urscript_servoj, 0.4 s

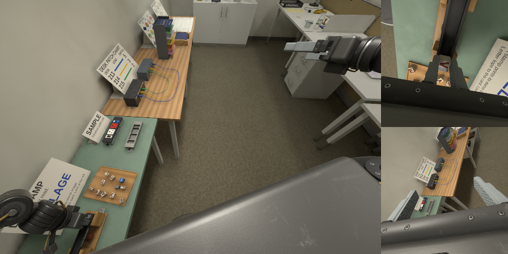R joints 58 118 -45 142 -25 -8 -40, 419 -453 640, 91 18 -36, 4 -93 -37, 110. L joints 46 63 -89 115 -61 -33 111, 310 386 118, 0 0 -100, 38 92 0, 21. Torso joints 917. Camera 121 -23 844, 57 -19 -80, -32 -95 0
servoj([1.0136, 2.0635, -0.7913, 2.4813, -0.4307, -0.1473, -0.6996]) # right
rq_move(0) # right
servoj([0.8020, 1.0951, -1.5451, 2.0118, -1.0623, -0.5776, 1.9335]) # left
rq_move(206) # left
set_torso([0.917])

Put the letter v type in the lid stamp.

servoj([0.7840, 1.0787, -1.5461, 1.9749, -1.0331, -0.5807, 1.9025]) # left
rq_move(215) # left
